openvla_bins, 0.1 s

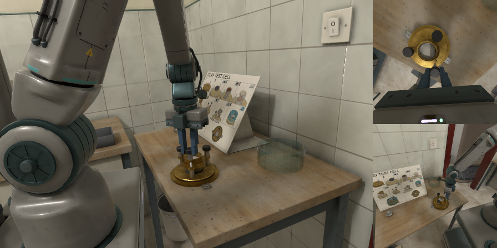R 9 73 667, 9 95 29, 86 8 -51, 24. Base. Camera 372, -9 -95 -30

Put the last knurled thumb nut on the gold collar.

128 129 128 128 128 128 37 128 128 128
